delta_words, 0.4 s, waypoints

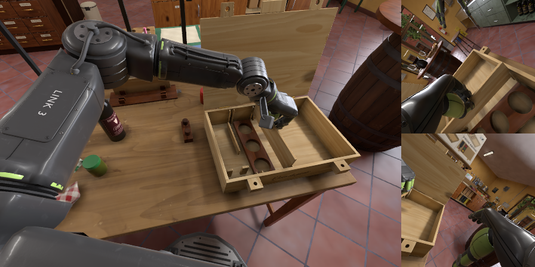R 500 300 225, 3 91 41, 5 -41 91, 96, tips 15 -12 123, 21 106 124, 4 106 125, -13 107 122, -28 104 102. L 225 413 352, 6 98 17, -100 7 -3, 0, tips 15 -39 124, 22 -55 126, 4 -53 126, -13 -51 121, -28 -50 110. Base. Head 10 52. Camera 527, 0 79 61, 100 0 0

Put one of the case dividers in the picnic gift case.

R right 0t500500500i500500500r500500500 L left 1 down 11 tipaway 0t495469484i497525488m500506497r501505497l500500500
